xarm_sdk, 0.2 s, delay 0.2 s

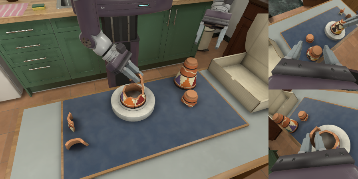R 372 3 147, 34 68 -65, 77 -59 -22, 17. L 320 299 234, 56 -45 -69, -62 -79 1, 70. Camera 824 -108 561, -68 15 -72, 20 98 1
right.set_servo_cartesian([372.0, 3.1, 146.6, -161.7, -46.5, 39.0])
right.set_gripper_position(157)
left.set_servo_cartesian([319.7, 298.6, 234.3, 179.2, -46.0, -37.7])
left.set_gripper_position(631)

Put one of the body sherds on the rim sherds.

right.set_servo_cartesian([372.9, 1.8, 146.7, -161.7, -46.6, 39.0])
right.set_gripper_position(0)
left.set_servo_cartesian([319.6, 298.6, 234.2, 179.2, -46.0, -37.7])
